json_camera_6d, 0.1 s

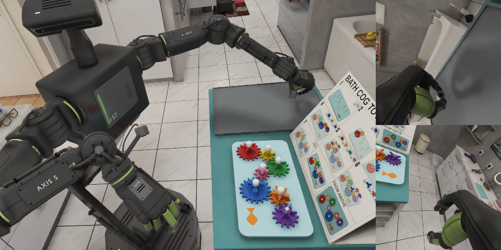R -63 216 623, 12 76 64, 81 30 -50, 45, tips 15 17 124, 24 76 125, 7 77 125, -10 40 66, -22 39 59. L 478 -140 1148, 13 35 93, -99 12 9, 5, tips 16 -33 124, 16 -61 125, 6 -45 63, -10 -43 55, -22 -42 51. Base. Camera 738, -12 -76 -64
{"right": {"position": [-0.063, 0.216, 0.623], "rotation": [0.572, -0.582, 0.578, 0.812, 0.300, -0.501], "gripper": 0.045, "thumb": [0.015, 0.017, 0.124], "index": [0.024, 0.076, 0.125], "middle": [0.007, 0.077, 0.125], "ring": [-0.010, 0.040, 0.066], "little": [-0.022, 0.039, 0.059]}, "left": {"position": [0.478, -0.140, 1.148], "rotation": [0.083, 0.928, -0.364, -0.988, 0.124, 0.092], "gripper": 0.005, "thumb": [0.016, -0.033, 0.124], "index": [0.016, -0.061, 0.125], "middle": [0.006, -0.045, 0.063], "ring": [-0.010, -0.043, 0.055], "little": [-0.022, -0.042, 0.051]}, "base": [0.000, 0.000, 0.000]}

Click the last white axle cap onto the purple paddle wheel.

{"right": {"position": [-0.063, 0.216, 0.623], "rotation": [0.572, -0.582, 0.578, 0.812, 0.300, -0.501], "gripper": 0.045, "thumb": [0.015, 0.016, 0.124], "index": [0.024, 0.077, 0.125], "middle": [0.007, 0.077, 0.125], "ring": [-0.010, 0.040, 0.066], "little": [-0.022, 0.039, 0.059]}, "left": {"position": [0.474, -0.142, 1.154], "rotation": [0.088, 0.974, -0.208, -0.989, 0.111, 0.098], "gripper": 0.000, "thumb": [0.017, -0.039, 0.122], "index": [0.017, -0.055, 0.123], "middle": [0.006, -0.045, 0.063], "ring": [-0.010, -0.044, 0.055], "little": [-0.021, -0.041, 0.051]}, "base": [0.000, 0.000, 0.000]}
